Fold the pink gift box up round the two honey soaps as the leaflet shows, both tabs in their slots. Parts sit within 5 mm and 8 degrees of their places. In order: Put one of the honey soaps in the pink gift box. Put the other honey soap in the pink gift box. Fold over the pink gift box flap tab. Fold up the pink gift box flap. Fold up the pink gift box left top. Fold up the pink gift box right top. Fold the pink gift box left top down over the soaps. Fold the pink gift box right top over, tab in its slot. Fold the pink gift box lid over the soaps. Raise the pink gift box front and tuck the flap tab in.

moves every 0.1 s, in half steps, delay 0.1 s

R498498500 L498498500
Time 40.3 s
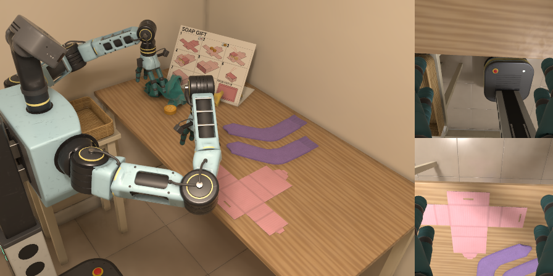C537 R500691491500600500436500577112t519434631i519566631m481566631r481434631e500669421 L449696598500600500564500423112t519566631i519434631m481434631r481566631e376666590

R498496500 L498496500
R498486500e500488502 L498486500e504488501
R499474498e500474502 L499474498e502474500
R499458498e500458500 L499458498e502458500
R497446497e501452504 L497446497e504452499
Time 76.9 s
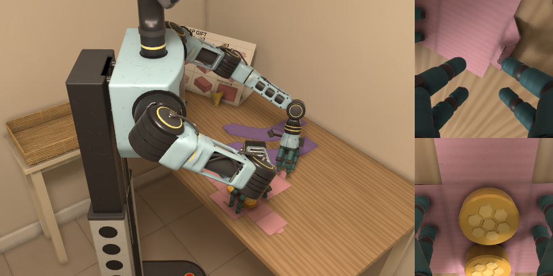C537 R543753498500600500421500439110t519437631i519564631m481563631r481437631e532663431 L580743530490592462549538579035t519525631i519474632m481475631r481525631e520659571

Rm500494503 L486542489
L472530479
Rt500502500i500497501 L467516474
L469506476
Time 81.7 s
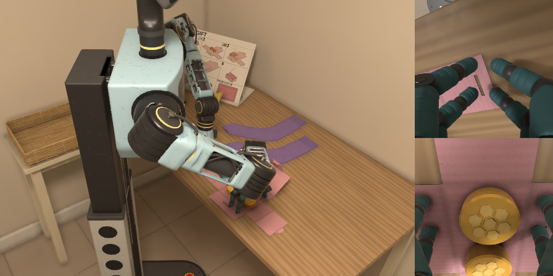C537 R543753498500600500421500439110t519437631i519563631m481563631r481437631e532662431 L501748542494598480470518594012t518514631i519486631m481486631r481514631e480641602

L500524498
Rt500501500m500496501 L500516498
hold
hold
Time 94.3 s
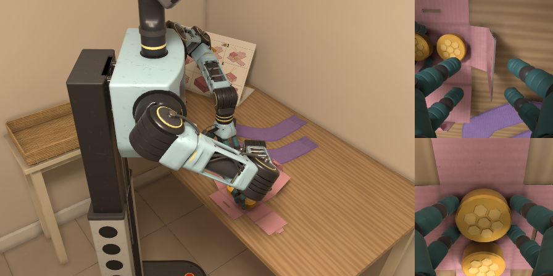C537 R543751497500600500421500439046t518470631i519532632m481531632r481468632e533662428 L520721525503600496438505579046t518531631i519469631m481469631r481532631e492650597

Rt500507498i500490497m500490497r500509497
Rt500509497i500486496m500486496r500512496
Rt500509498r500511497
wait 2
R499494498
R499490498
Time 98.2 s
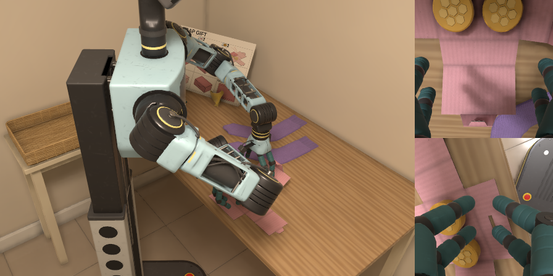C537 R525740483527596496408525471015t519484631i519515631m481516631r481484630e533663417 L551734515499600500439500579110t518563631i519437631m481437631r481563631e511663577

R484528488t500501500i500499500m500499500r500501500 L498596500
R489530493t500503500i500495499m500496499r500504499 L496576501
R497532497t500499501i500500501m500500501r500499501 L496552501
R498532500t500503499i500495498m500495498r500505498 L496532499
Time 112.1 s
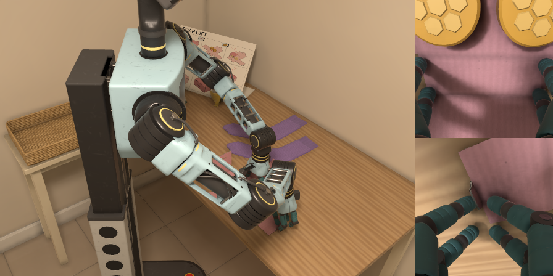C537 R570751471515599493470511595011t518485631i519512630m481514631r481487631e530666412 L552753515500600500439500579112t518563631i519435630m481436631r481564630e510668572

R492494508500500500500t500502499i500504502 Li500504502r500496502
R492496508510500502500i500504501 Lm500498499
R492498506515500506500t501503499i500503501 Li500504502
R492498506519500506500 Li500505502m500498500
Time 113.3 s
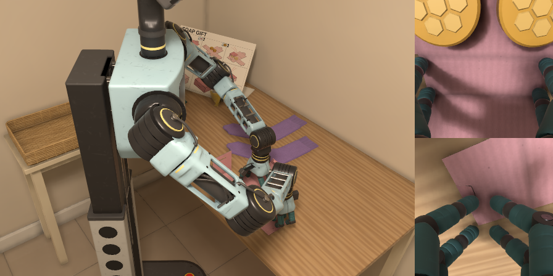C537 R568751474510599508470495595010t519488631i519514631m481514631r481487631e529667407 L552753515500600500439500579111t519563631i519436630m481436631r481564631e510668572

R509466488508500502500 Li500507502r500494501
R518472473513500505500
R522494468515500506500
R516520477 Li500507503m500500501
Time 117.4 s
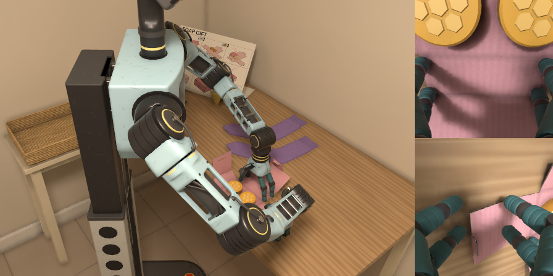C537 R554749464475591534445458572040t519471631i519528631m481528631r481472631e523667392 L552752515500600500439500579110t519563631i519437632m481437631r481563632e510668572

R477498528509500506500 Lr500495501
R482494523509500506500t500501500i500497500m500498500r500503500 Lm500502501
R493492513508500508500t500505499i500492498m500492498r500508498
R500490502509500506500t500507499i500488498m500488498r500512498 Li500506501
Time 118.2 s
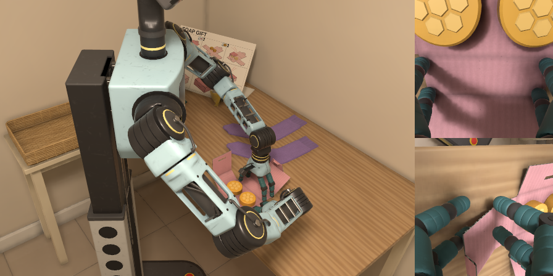C537 R551746467470586541448449568019t519480629i519515628m481516628r481484629e522668391 L552753515500600500439500579110t519563631i519437631m481437631r481563631e510668572

R500488500t500504500i500495499m500495499r500506499 Lt500498501
R500490500t500501500i500499500m500500501r500501500 Li500505502
R500490500t500501500i500498500m500498500r500503499
R502492500t500499500i500501501m500501501r500499500
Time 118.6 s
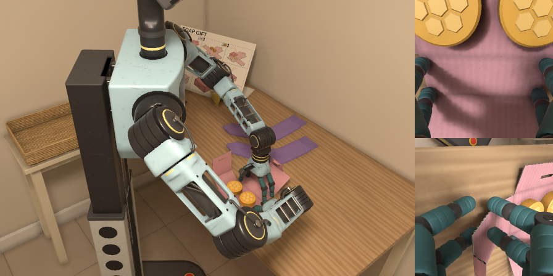C537 R551744467470586541448449568010t519485629i519511627m481511627r481488628e522667391 L552753515500600500439500579110t519563631i519437631m481437631r481563631e510668572

R502492500t500501500i500499500m500498500r500502500
Rt500499500i500501500m500501500r500499500
R500496498t500501499i500499499m500499499r500502499
R500498498t500501500i500498499m500499499r500502499
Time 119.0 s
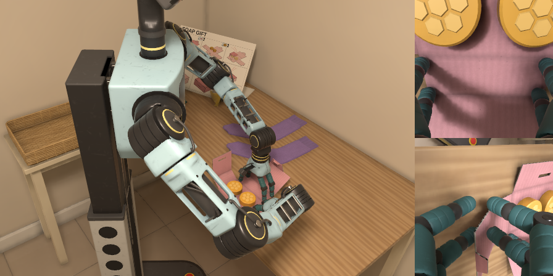C537 R552743467470586541448449568010t519484629i519511628m481511628r481488628e522667390 L552753515500600500439500579110t519563631i519437631m481437631r481563631e510668572

Rt500505500i500494499m500494499r500507499
Rt500505500m500495499r500506499
hold
Rt500504499i500496499m500495499r500506498
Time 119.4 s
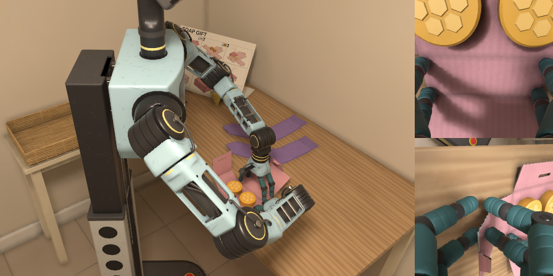C537 R552743466470586541448449568001t519489629i519506627m481507627r481491628e522666390 L552753515500600500439500579110t519563631i519437631m481437631r481563631e510668572

Rt500503499r500506498
Ri500497500m500495499
R500498502t500503500m500495499r500507498
R500494500t500497502i500505503m500503502r500499502 Lt499498501i500505502
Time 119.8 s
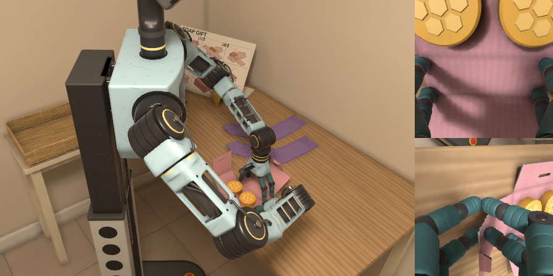C537 R552743466470586541448449568000t519491628i519504627m481507628r481492628e522666390 L552753515500600500439500579110t519563631i519437631m481437631r481563631e510668572

R497484503496500499500r500499501
R491470512493500496500m500502501
R482460525486500491500t500502499i500498499m500497498r500504498 Lr500495501
R476454533479500485500t500505497i500493496m500492496r500508496
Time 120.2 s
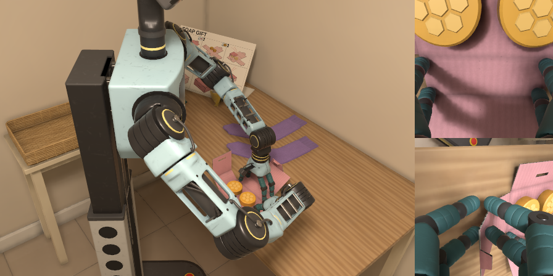C537 R551740467471587539447451570004t519488630i519509629m481509629r481490630e523665389 L552752515500600500439500579110t518563631i519437631m481437631r481563631e510668572

R470454540473500482500t500505498i500493497
R465458545469500476500t500504499i500494498m500493498r500508497 Lt500498500r500495501
R464464549467500476500t500501500i500499500m500497499r500504499
R464470551465500473500t500498501i500503502m500501501r500499501 Lm500504501
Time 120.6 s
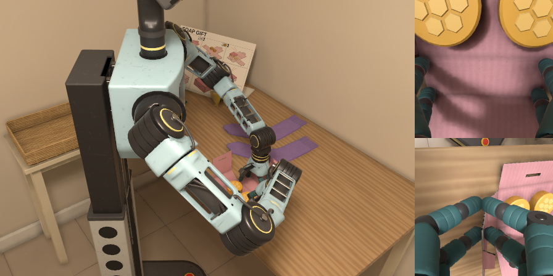C537 R546732474482595525443469576000t519492629i519505628m481507628r481492629e528662393 L551753515500600500439500579110t518563631i519437631m481437631r481563631e510668572

R466478548470500479500 Lt501498501
R473486539475500482500
R482496523482500488500t500502500i500497499m500496499r500505498
R494506507488500491500t500505498i500493496m500492496r500509496 Lr500496502
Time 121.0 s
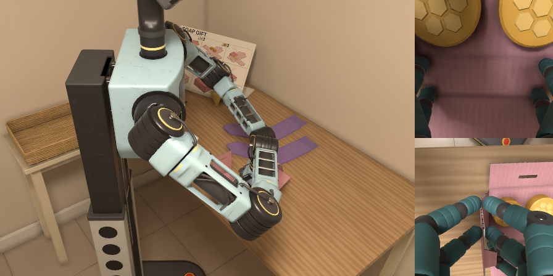C537 R541729480493599509440489579001t519490629i519507629m481508629r481491630e531662401 L552753515500600500439500579111t518563631i519437631m481437631r481563631e510668572

R501514494490500491500 Li500505501
R509522488491500494500t500505498i500493497m500492496r500509496
R509530488491500494500t500499501i500502501m500500501r500501500
R507538489491500494500 Lt500497501
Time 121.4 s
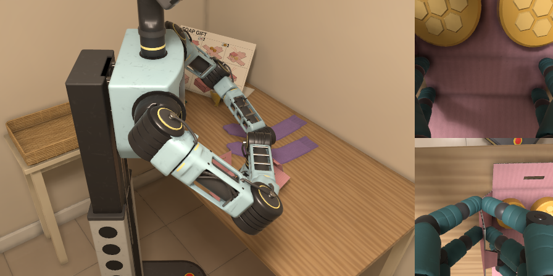C537 R542731480499600501440498580000t519492629i519505628m481506628r481492629e532663405 L552753515500600500439500579110t519563631i519437631m481437631r481563631e510668572

R503542495491500494500
R500542500492500492500t500501500i500499500m500497499r500503499 Lr500495502
R497536503491500494500t500504499i500494498m500492497r500508497
R497524505493500494500t500505498i500492497m500491496r500510496
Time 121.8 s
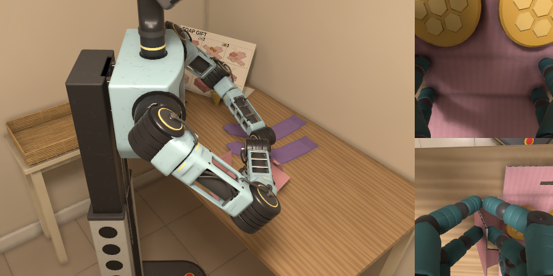C537 R542738479503600496440505580000t519491630i519506629m481508630r481492629e531665408 L552753515500600500439500579110t519563631i519437631m481437631r481563631e510668572

R497514503495500497500t500502499i500496498m500494497r500506497
R497506503t500492501i500508501m500506500r500494500 Lr500496502
Rt500481502i500522503m500519502r500481502 Li500505502
Rt500478502i500526503m500523502r500477502 Lm500504502
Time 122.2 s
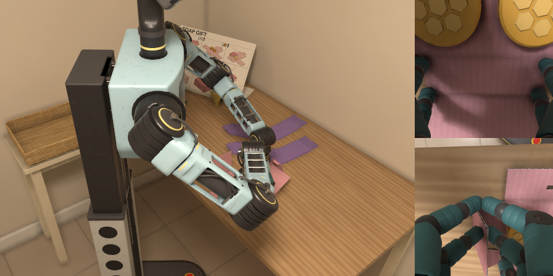C537 R542741479505600493440509580003t519489630i519507629m481509630r481491629e531666410 L552753515500600500439500579110t519563631i519437631m481437631r481563631e510668572

Rm500520501r500480501
Ri500511500m500511500r500489500
hold
Rr500499500
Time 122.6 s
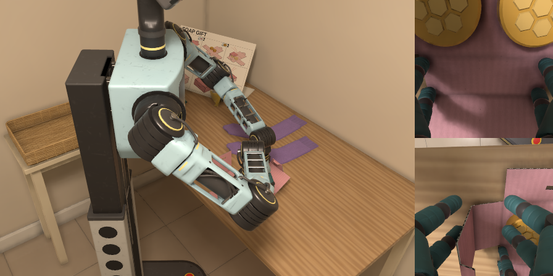C537 R542741479505600493440509580044t519469632i519530631m481530631r481469631e531666410 L552752515500600500439500579110t519563631i519437631m481437631r481563632e510668572

R503482497504498501500 Lm500504501r500496501
R506452491509498506500e511476470 Li500504502
R509424488514500509500 L495492505t500500501i500502502m500501501r500499501
R512410484517500514500 L491452510t500501501i500501502
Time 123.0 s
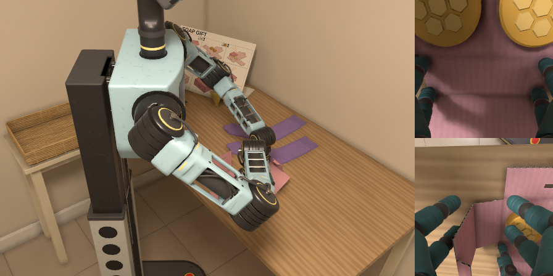C537 R543736478503600496440505580046t519469632i519531631m481531631r481469631e532663406 L551752515500600500439500579110t519563631i519437631m481437631r481563631e510668572

R528422478519500515500t500490499i500510500m500510500r500490500 L483428529t500488500i500512500m500512500r500489500
R557452466521500517500 L468426558t500490499i500509499m500510499r500491499
R586484454525500518500 L454446586t500491499m500509499r500492499
R604500450526500520500r500496500 L444466602t500491499i500508499m500509499r500492499
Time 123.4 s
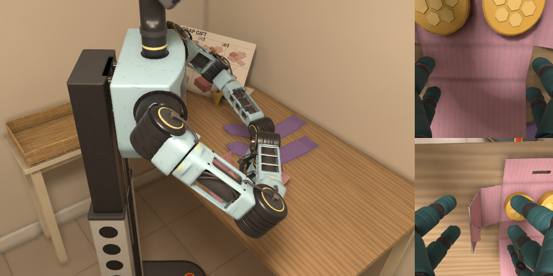C537 R547725475496600506440492580058t519462631i519537631m481537631r481463631e532659398 L549743519501600500439500579094t519554632i519445633m481445632r481555632e508664579

R600520451528500521500 L442478610t500489499i500509499m500511499r500490499
R583548460530500521500 L440484609498500500500t500490500i500510500m500510500r500490500
R556572472527500518500 L434490610493500496500t500495500i500504500m500505500r500496500
R526584484518500510500 L428498607484500488500t500498500i500504500m500504500r500496500
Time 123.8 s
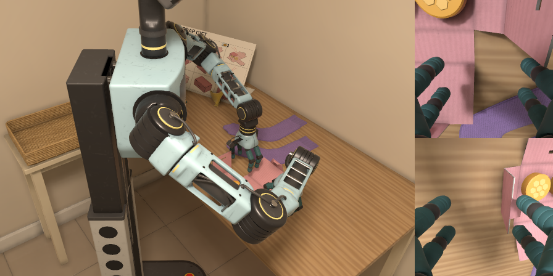C537 R565729467481595524443469576065t519459631i519541631m481541631r481459631e531659395 L539738540501600499439502579072t519543631i519455631m481456631r481545631e492651596

R508570492509502504500 L418504596477500482500t500498500i500501500m500502500r500499500
R497544497 L410506578472502479500t500495500i500507500m500508500r500493500
L403508539472502479500t500498500i500501500m500502500r500499500
L405510486472502477500t500501500i500502500m500499500r500499500
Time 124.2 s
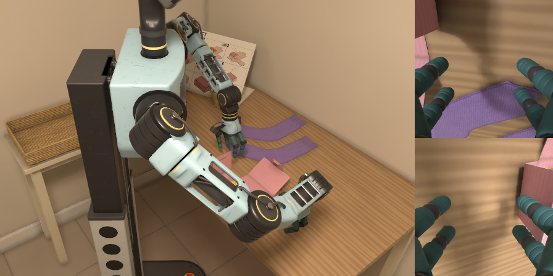C537 R567740466477592530444462574065t519459631i519541631m481541631r481459631e529663398 L525739555511598486440518578065t519539631i519458631m481461631r481541631e476633604

L410510446473502482500m500497500
L420508428478502487500m500498500
L438506440485500493500
L463502463
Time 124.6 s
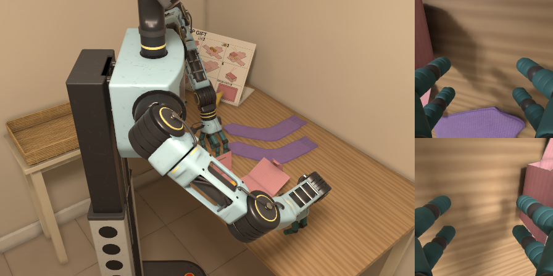C537 R567740466477593530444462574065t519459631i519541631m481541631r481459631e529663398 L512740549521594473444534575066t519541631i519459631m481459631r481541631e473630605

hold
L495500495
hold
hold
hold
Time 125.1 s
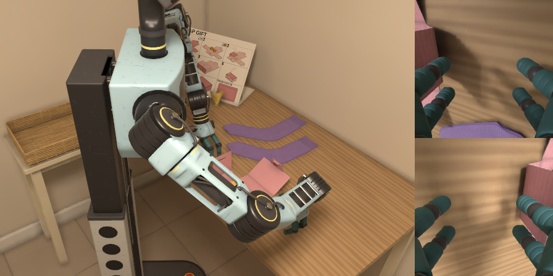C537 R567740466478593530444463574065t519459631i519541631m481541631r481459631e529663398 L508741545522593470444537574066t519541631i519459631m481459631r481541631e473631605

R499498498
hold
R497498497
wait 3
R499498498
Re502502499 L498498500e500500500
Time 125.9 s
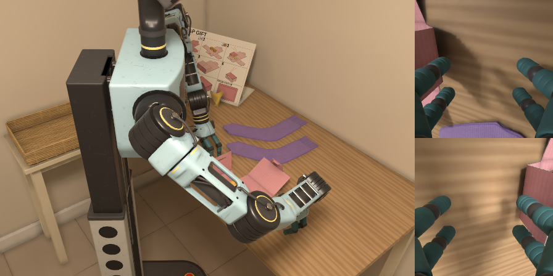C537 R567740466478593530444463574065t519459631i519541631m481541631r481459631e529663398 L508741545522593470444537574066t519541631i519459631m481459631r481541631e473631605

Re505508495 Le496502501
Re504516491 Le493504503
Re505522487 Le491506502
Re505526487 Le489506502
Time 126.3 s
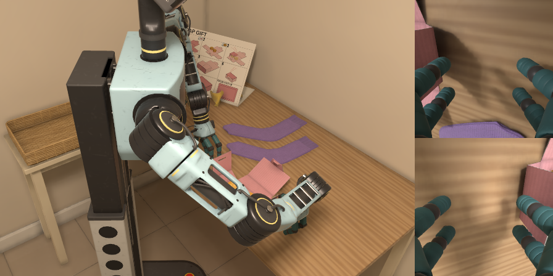C537 R567740466478593530444463574065t519459631i519541631m481541631r481459631e530665396 L508741545522593470444537574066t519541631i519459631m481459631r481541631e472632605

Re505526489 Le489508502
Re504522493 L499500498e492506500
Le494506501
hold
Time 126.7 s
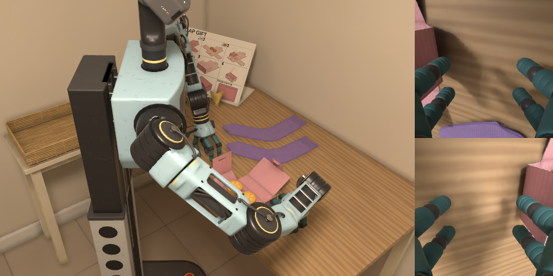C537 R567740466478593530444463574065t519459631i519541631m481541631r481459631e530669394 L508741545522593470444537574066t519541631i519459631m481459631r481541631e470633605

R498500500
hold
hold
R485506513509498506500t500502501i500497500m500497500r500503500 L510504482492500492500t500498500i500501500m500502500r500498500
R473510529518498512500t500506501i500492500m500492500r500508500 L523510464483500486500t500495500i500507500m500508500r500493500
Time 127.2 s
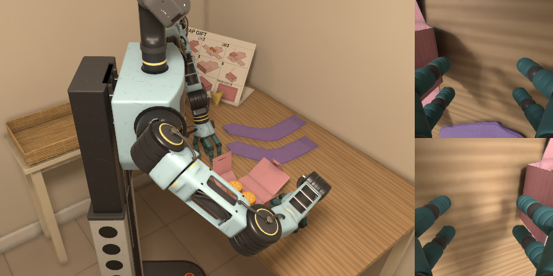C537 R567740466478593530444462574065t519459631i519541631m481541631r481459631e530670394 L508741545523593470444538574066t519541631i519459631m481459631r481541631e470633605

R464512541525500518500t500502500i500498500m500498500r500502500 L532512450478500481500t500496500i500504500m500504500r500496500
R463512543525500518500t500505499i500493499m500493499r500507499 L535512446476502480500t500495500i500504500m500505500r500495500
R461510544523500518500t500501500i500498500m500498500r500502500 L538510441474502480500t500498500r500498500
R460506548521500515500t500505499i500492499m500492499r500508499 L541510438474500480500t500495500i500507499m500508499r500492499
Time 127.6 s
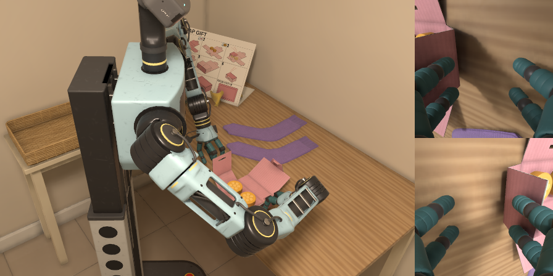C537 R561742473468585542448448568055t519464631i519535631m481535631r481465631e528674397 L514743536532585458449552568057t519536631i519463631m481464631r481536631e473641605

R460502548521500515500t500501500i500499500m500499500r500501500 L541508438475500482500i500505500m500504500r500495500
R460504548521500515500t500505500i500493500m500493500r500507500 L538508443479500485500t500499500i500501500m500501500r500499500
R460506550525500518500t500508499i500489498m500489498r500511498 L534504450484500488500t500495499i500506499m500506499r500494499
R457508552526500520500t500510499i500486498m500487498r500514498 L531498456t500499500i500501500m500500501r500499500
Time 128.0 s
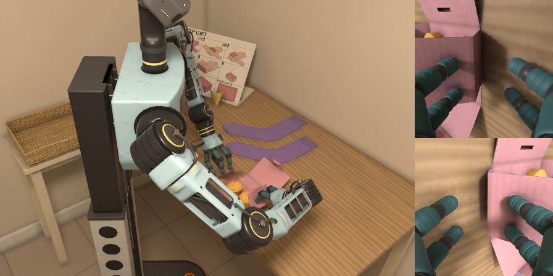C537 R555743482461576552454435561046t519468631i519530631m481529631r481470631e526678401 L521744526540575447455567560049t519533631i519467631m481468631r481532631e476650603

R466504539t500499501i500503501m500504501r500497501 L525492465502498500500m500500501r500499500
R478498524505500503500m500510502 L521488472512498509500r500502500
R489494512497500495500m500513502 L516488477523500518500m500498500
R492492506494500492500m500507501 L514492476531502524500
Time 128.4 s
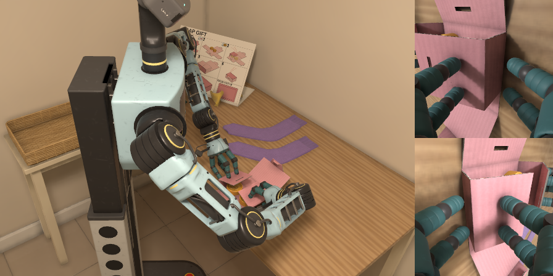C537 R549743489456568558459427555042t519470631i519528631m481529631r481472631e525680403 L526743520540576448454565560046t519531631i519469631m481469632r481530631e481653602

R492492506492500492500m500502500r500498500 L512496476535502527500
R490492506490500491500i500502500m500499500 L509498478535502527500
R490494510486500491500 L506500483530500523500e564522474
R489494512482500488500i500502500 L503500486526500520500
